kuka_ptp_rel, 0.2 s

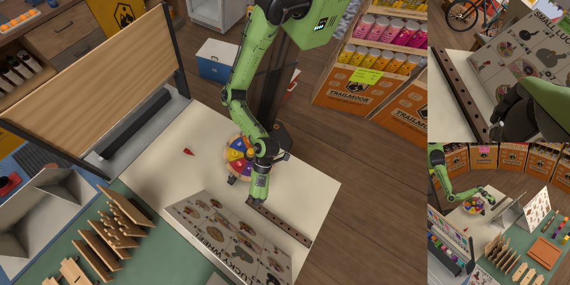R joints 4 25 100 -69 31, 514 -362 75, 4 -13 -99, 89 -44 10, 6, tips 15 37 124, 23 56 125, 7 58 125, -10 41 58. Torso joints 829. Base. Camera 630 -526 849, -46 9 -89, 31 95 -6

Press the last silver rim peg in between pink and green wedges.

PTP_REL {A1 -4.33, A2 0.01, A3 10.13, A4 -4.97, A5 -0.63}
GRIP(0.0)
SET_ring({ring_x 0.0, ring_y 1.0, ring_z -1.0})
